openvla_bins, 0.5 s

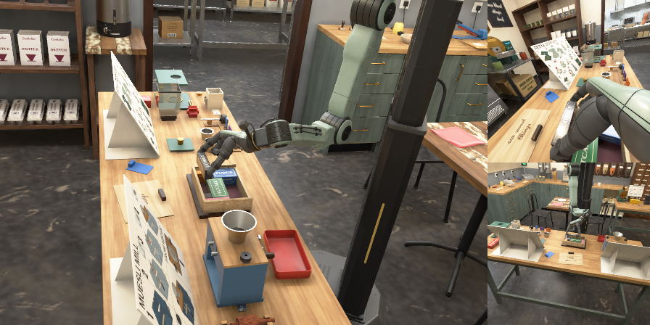R -119 -8 1492, -75 66 11, -32 -50 80, 74, tips 19 -7 149, 19 118 150, 8 54 76, -13 51 67. Base. Camera 883, 11 -86 -50

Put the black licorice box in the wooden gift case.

127 147 135 128 137 132 129 128 128 128 128 128 128 128 128 128 128 128 128 128 128 128
